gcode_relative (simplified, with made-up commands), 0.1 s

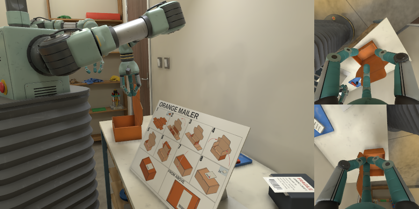R 424 -103 271, 10 -1 -99, -26 97 -4, 4, tips 0 -10 147, 9 5 147, -8 5 147. L 476 248 360, 0 -1 -100, 67 74 -1, 46, tips 0 31 146, 27 -15 146, -27 -16 147. Base. Camera -291 -837 451, 75 62 -23, 63 -78 -2

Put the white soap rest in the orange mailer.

T1 G91 G1 X1.6 Y-4.9 Z-2.1 A0.0 B0.0 C0.8 S6.5
T1 M100 (thumb) 0.0 -3.0 -0.4
T1 M100 (index) 2.9 1.5 0.0
T1 M100 (middle) -3.7 2.1 0.0
T2 G91 G1 X0.0 Y-0.8 Z0.1 A0.0 B0.0 C0.0 S46.8
